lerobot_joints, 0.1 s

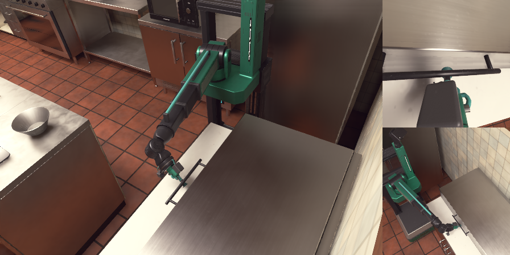R joints -12 90 121 116 58 -70 -106, 787 307 154, 18 85 -50, 91 5 41, 40. Torso joints 596. Camera 1264 774 1121, -55 -46 -70, -56 82 -10
{"j1.pos": -11.5, "j2.pos": 89.8, "j3.pos": 121.3, "j4.pos": 116.1, "j5.pos": 57.9, "j6.pos": -69.8, "j7.pos": -106.0, "grip.pos": 100, "t1.pos": 596.2}

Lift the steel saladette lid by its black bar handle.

{"j1.pos": -12.1, "j2.pos": 92.6, "j3.pos": 122.3, "j4.pos": 117.1, "j5.pos": 55.5, "j6.pos": -71.2, "j7.pos": -105.6, "grip.pos": 100, "t1.pos": 596.3}
